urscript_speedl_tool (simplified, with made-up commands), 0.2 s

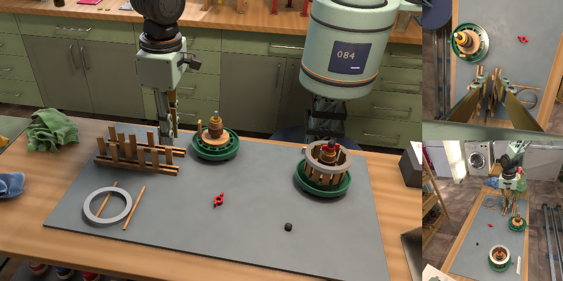R -102 558 730, 1 100 0, -20 0 -98, 23. Camera 687, 1 62 78, 100 -1 0

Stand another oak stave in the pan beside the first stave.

speedl(in_tool([0.002, 0.001, 0.044, 0.03, -0.02, -0.35]), a=5)
rq_move(222)
